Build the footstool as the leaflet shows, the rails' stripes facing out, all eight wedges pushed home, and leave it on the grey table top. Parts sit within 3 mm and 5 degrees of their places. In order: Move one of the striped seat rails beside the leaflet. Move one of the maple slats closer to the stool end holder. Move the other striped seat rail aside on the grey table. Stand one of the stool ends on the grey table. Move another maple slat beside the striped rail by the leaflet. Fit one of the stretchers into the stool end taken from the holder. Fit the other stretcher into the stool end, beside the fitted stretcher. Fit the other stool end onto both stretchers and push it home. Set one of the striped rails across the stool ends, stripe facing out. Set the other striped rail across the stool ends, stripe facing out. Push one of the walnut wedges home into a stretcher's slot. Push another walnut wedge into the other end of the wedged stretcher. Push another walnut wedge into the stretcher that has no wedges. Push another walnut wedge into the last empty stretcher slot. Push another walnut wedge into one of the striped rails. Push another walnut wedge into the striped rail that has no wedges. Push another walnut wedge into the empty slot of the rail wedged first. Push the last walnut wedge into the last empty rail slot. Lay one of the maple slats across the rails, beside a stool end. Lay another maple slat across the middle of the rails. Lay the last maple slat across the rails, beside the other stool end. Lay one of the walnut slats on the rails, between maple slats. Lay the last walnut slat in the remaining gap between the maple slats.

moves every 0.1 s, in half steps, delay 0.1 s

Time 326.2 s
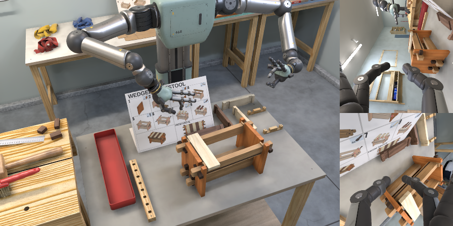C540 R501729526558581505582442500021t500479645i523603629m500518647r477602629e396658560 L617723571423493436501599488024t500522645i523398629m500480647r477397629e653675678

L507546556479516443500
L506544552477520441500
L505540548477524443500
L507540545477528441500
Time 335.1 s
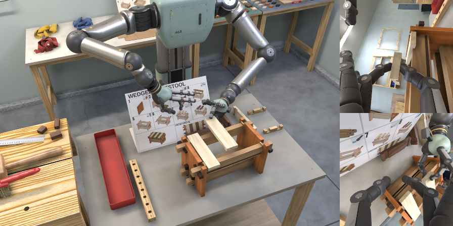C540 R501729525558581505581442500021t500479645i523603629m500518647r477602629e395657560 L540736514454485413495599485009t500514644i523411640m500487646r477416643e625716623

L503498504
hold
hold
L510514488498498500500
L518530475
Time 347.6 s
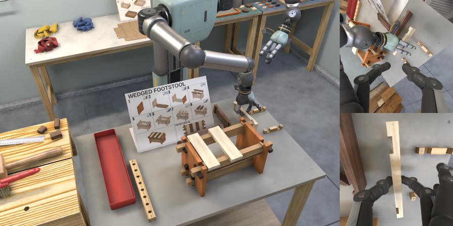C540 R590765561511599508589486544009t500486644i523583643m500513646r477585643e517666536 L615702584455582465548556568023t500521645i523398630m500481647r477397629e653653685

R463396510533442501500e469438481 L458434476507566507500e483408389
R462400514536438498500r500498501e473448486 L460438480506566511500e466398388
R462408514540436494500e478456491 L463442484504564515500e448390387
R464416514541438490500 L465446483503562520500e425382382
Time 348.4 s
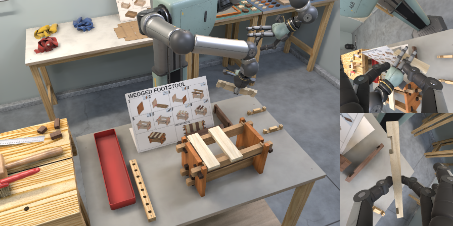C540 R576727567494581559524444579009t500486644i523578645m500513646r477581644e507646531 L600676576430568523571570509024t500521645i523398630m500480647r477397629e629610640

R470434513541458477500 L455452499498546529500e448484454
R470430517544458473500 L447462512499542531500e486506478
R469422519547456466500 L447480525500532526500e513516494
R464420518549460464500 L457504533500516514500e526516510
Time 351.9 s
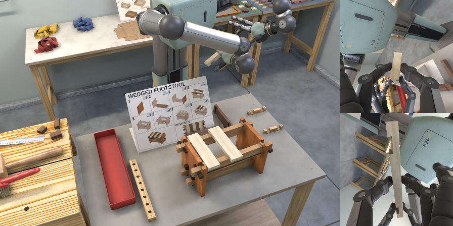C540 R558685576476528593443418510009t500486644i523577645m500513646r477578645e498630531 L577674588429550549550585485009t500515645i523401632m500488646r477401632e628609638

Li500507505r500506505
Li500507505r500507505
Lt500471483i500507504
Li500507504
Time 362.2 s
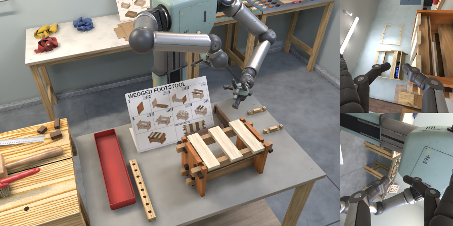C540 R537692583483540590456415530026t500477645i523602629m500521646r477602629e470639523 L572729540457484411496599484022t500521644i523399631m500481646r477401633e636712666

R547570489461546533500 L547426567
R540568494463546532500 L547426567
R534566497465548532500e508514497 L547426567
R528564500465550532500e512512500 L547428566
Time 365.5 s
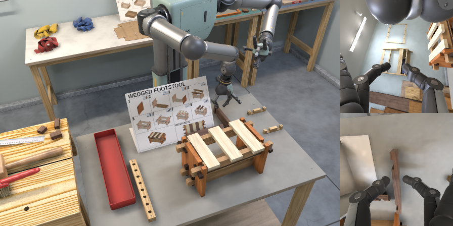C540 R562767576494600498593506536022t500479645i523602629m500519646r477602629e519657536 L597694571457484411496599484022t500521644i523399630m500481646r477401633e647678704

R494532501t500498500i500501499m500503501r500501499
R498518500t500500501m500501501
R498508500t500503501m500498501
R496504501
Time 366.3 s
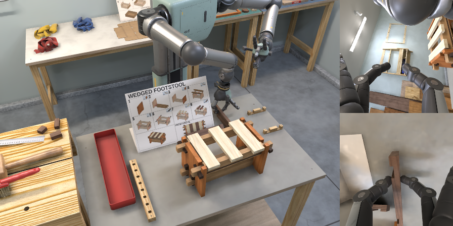C540 R561774576494600498593506536013t500484645i523601631m500515647r477600631e519663536 L596694571457484411496599484022t500521644i523399630m500481646r477401633e647678704

Rt500522488i500497502m500467481r500498501
Rt500530482i500494505m500458470r500495504
Ri500494504r500494505
Rt500528484i500496503m500458471r500495503
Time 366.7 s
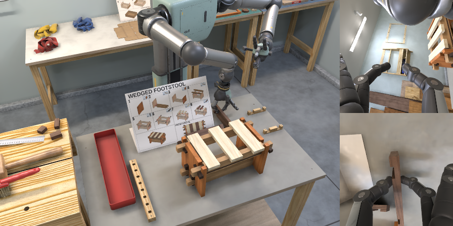C540 R561775576494600498593506536009t500486644i523594636m500513646r477594636e519663536 L597694571457484411496599484022t500521644i523399630m500481646r477401633e647678704

Ri500497502r500497502
Rr500497502
Ri500499500r500494503
hold
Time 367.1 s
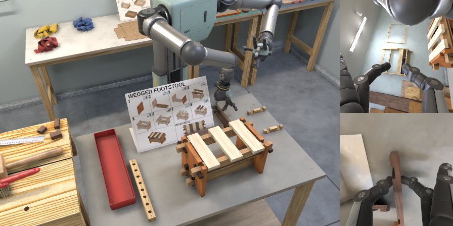C540 R561775576494600498593506536009t500487644i523588641m500513646r477590639e519663536 L597694571457484411496599484022t500521644i523399630m500481646r477401633e647678704

R498494498504500501500 L496494501502504498500t500501500m500499500
R502470486525502502500m500458470r500494503 L495472507509524491500
R506446471545506503500e426478455 L496450513517546481500e501474506
R503434457560512495500r500494503e399484447 L498444512524558474500e514454484
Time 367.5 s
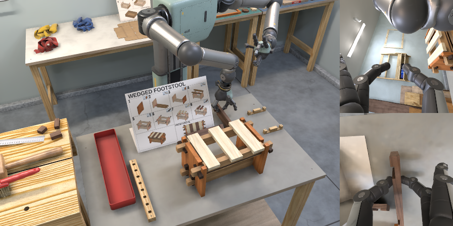C540 R562769573493599515594502535009t500487644i523583643m500513646r477581644e511661531 L596689573442492419500599489024t500522644i523399630m500480646r477401633e647674706

R504432449567518487500 L498448514528564473500e524452450
R501440445566524482500 L498444512530570471500e533456412
R499450445563528478500 L498446512532570471500
R496460448557534477500 L496450513528564473500
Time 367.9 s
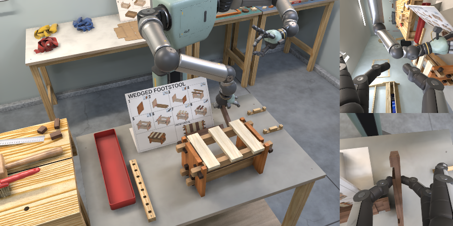C540 R563757564508584554596480518009t500487644i523583643m500513646r477578645e492662524 L596680575415516450516599503024t500522644i523399630m500480646r477401633e651668696

R493468453553536477500 L492454513525562476500
R492470465540530482500 L488458512521554478500
R495468479524520488500 L485466510518542483500
R496466488517516491500 L486472512516538485500
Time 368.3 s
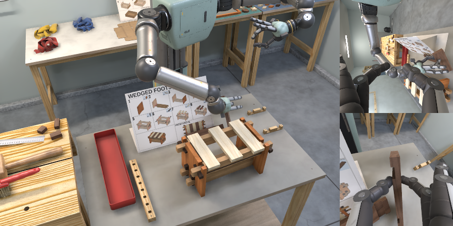C540 R562749555533559574592464487009t500487644i523583643m500513646r477578645e471671522 L595672578407535492534594509024t500522644i523399630m500480646r477401633e654653670

R497466492513510492500 L488476512514538486500
R497462496506494487500 L482478513514538484500
R496456503495478481500 L476482516514534484500e405354422
R495452507490470477500 L475486520514536484500e399376437
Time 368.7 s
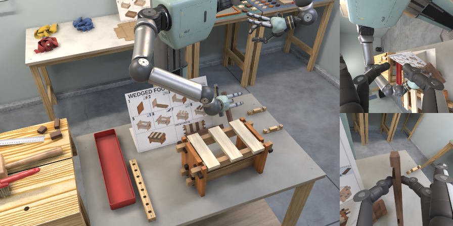C540 R562741553538551577589458484009t500487644i523583643m500513646r477578645e465672522 L592667581412544521546589507024t500522644i523399630m500480646r477401633e643625650

R496450513490462473500 L472496529512530488500
R497446517489452467500 L465512536507516493500
R497444519488444461500e565428502 L470518531
R499446520491442459500e570424507 L489510518
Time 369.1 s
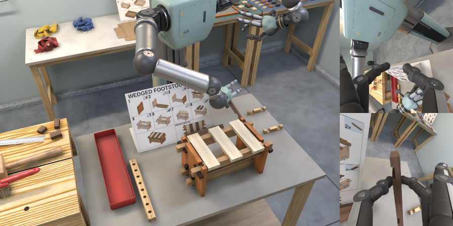C540 R560730556525550583577438515009t500487644i523583643m500513646r477578645e472662521 L585668587421548538553584505024t500522644i523399630m500480646r477401633e630608643

R497448519495442458500 L499502506500500500500
R493452517499444458500
R491452518503444457500
R491452518507444456500
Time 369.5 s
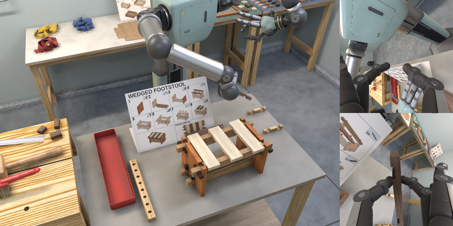C540 R559720560504549587541420543009t500487644i523583643m500513646r477578645e485647523 L585668588421548538553585505024t500522644i523399630m500480646r477401633e632610644

R493450519509444454500
R495452521513446453500
R495452519516448457500
R491450520519448456500
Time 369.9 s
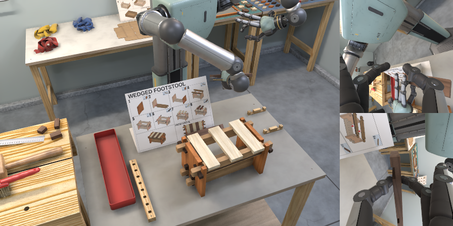C540 R558709563483544588493410544009t500487644i523583643m500513646r477578645e497634530 L585668588421548538553585505024t500522644i523399630m500480646r477401633e632610644

R489448522523448456500
R490444524526450457500
R490442524526454461500
R490444524525460468500
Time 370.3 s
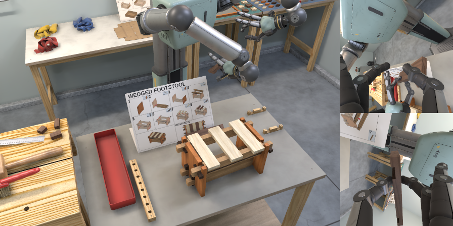C540 R556698568463539584451415518009t500487644i523583643m500513646r477578645e506624537 L585668588421548538553585505024t500522644i523399630m500480646r477401633e632610644

R491458518519474479500
R493478509511488490500
Rt500527485m500457469
hold
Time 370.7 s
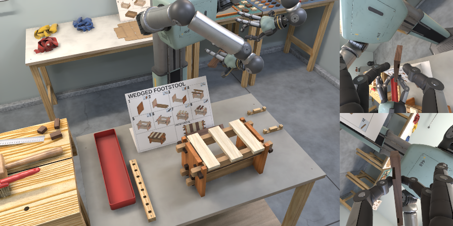C540 R554691571454535581438421499009t500487644i523583643m500513646r477578645e508620540 L585668588421548538553585505024t500522644i523399630m500480646r477401633e632610644

hold
R498498502
hold
R499498504 L495500505
R499498504
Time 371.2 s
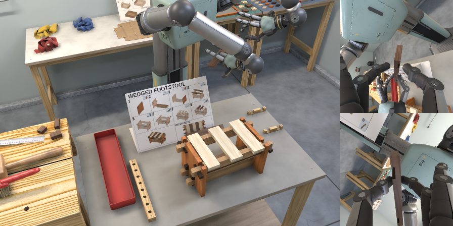C540 R554691571454535582438421499009t500487644i523583643m500513646r477578645e508620540 L585668588421548538553585505024t500522644i523399630m500480646r477401633e632610644

hold
hold
L480512511498504500500
L465524522496506501500
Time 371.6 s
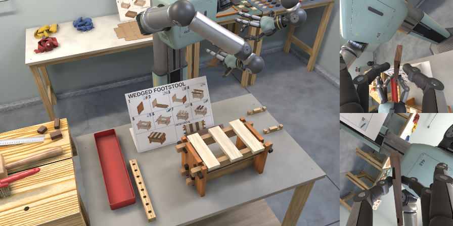C540 R555691571454535582439421499009t500487644i523583643m500513646r477578645e508620540 L585668589421548538553585505024t500522644i523399630m500480646r477401633e632611644

L462524526
L469518523
L478512518
L483506511i500499499m500501500
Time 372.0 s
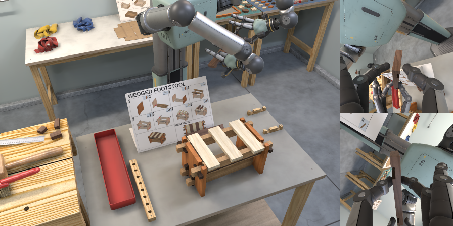C540 R554691571454535582439421499009t500487644i523583643m500513646r477578645e508620540 L578673593422548540553585502024t500522644i523399630m500480646r477401633e639620647

L489502506t500496500m500504500
L491502506
Lm500504500
Lt500496500i500498498m500504500
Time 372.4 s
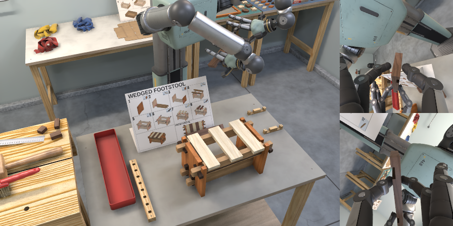C540 R554691571454535582439421499009t500487644i523583643m500513646r477578645e508620540 L576675595422548540553585502020t500520644i523399631m500483646r477401633e641623648

Lm500504500
Lt500496500m500504500
L496498501t500501500m500501499
Lt500489496i500499499m500518492r500498498
Lt500478489i500502502m500534480r500501501
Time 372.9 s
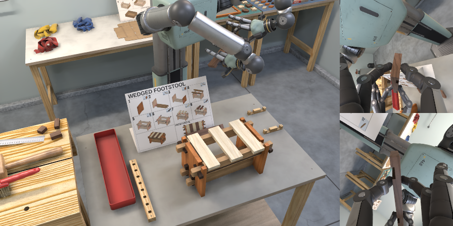C540 R555691571454535582438421499009t500487644i523583643m500513646r477578645e508620540 L576675595422548540553585502014t500517645i523400631m500486646r477401633e641623648

Lt500470483i500505504m500541471r500504503
Li500507505m500540472r500505504
Li500507505m500541472r500506504
Li500507505r500506504
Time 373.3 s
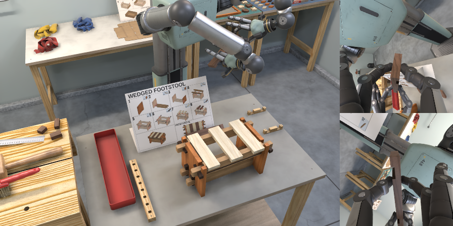C540 R555691571454535582439421499009t500487644i523583643m500513646r477578645e508620540 L576675595422548540553585502009t500515644i523407637m500488645r477407637e641623648

Li500507504r500505503
Rt500520490i500504497m500465478 Li500506504r500506504
Rt500507497i500502499m500487494 Li500505503r500506504
Rt500499500i500501500m500500501 Li500505502
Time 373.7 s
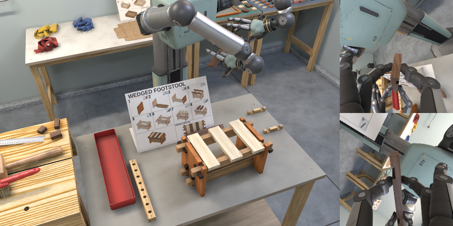C540 R555691571454535582438421499009t500486644i523583644m500513646r477578645e508620540 L576675595422548540553585502009t500515644i523414641m500488645r477413641e641623648

Rm500501500 Li500502501r500502501
Li500502501
Rt500500499m500500499 Li500504502
Rt500497500i500503498m500502500r500505498 Li500503501r500501500
Rt500493500i500508495m500506500r500511494
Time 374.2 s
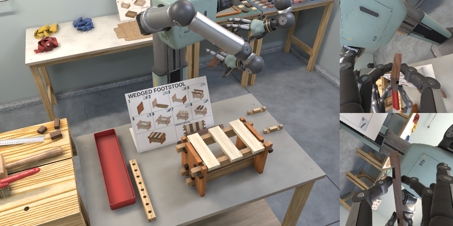C540 R555691571454535582438421499014t500484644i523584643m500516646r477578645e508620540 L576675595422548540553585502009t500515644i523419644m500488645r477416643e641623648

Rt500492501i500513491r500514492 Li500502501r500502501
Ri500513491m500504500r500513491 Lr500503501
Rt500498501i500509493r500513491
R499496496r500510492
